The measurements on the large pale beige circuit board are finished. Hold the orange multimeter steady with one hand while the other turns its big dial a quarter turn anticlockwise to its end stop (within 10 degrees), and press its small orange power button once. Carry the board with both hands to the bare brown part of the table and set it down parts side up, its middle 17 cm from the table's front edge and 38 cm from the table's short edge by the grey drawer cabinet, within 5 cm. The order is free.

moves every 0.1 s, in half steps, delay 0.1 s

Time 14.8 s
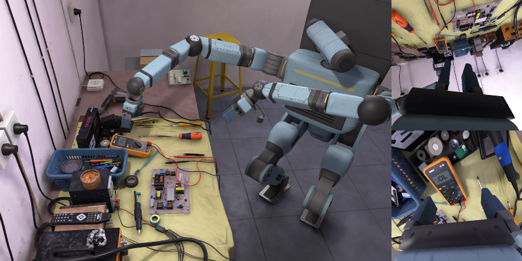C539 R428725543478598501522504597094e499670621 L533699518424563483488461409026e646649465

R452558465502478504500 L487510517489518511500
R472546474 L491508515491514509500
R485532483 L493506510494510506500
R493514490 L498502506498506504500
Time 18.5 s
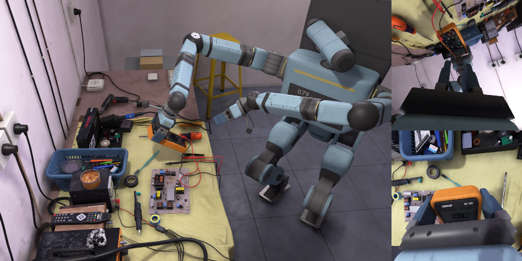C539 R462721517444581485478503598088e500665622 L524707521416553491478450416026e641656467

R596454466497486516500 L473522488
R586458471499488514500 L475520490
R572464477499490512500 L478518493
R555474482499492510500 L480514493
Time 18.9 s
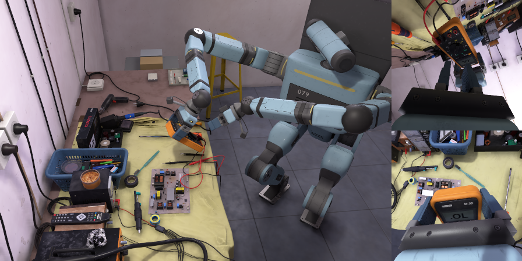C539 R482711510436574478469501595088e502658619 L518711518416553491478450416026e638660468

R539482486500494506500 L484512495
R518490493 L488510495
R506496498 L490508495
L494504498
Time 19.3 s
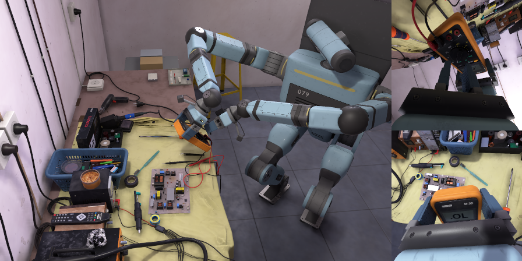C539 R489708508434571476466500594088e503656616 L515714517416553491478450416026e635663470

hold
hold
hold
hold
L488512495500502500500
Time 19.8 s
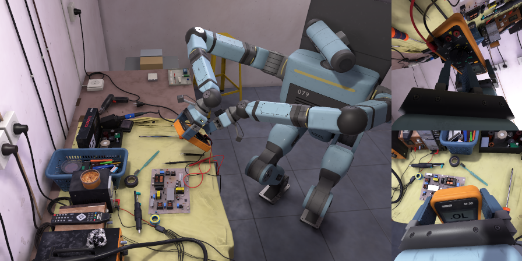C539 R489708508434571476466500594088e503656616 L514714517416553491478450416026e635663470

L475522490
L475522490
L482516495
L492508497500500502500
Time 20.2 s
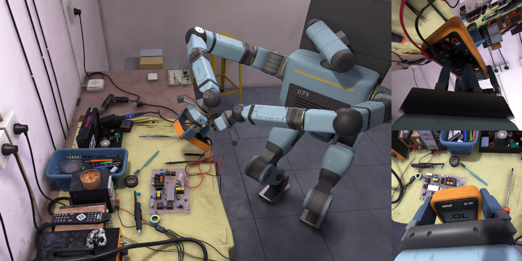C539 R489709508434571476466500594088e503656616 L510719515416553492477450416026e633666471

L498502498
hold
hold
L500500500500500500474
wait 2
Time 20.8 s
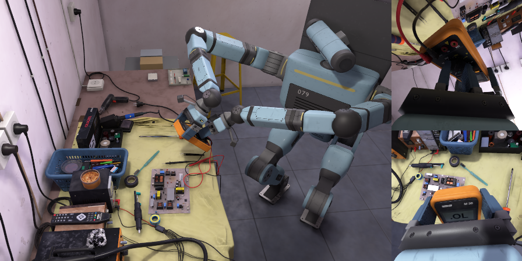C539 R489708508434571476466500594088e503656616 L509719515415553492477450417026e632668472

hold
hold
hold
L502498502502498500500
L502498502510490503500
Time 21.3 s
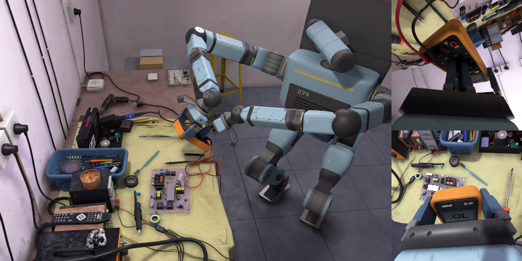C539 R489708508434571476466500594088e503656616 L509719515415553492477450416008e632668472

L500500500520480507500
L500500500529470512500
L500500500535462512500
L500500500539458515500
